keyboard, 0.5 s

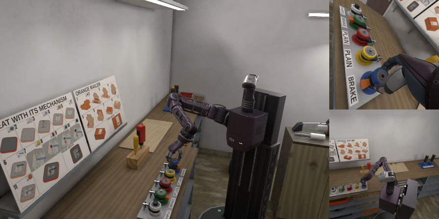R 87 731 1283, 0 100 0, -91 0 -42, 42, tips 13 12 105, 20 66 105, 5 67 105, -8 35 47, -18 35 43. Base. Camera 817, 1 32 95, 100 -4 0

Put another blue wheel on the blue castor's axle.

> f14 x15
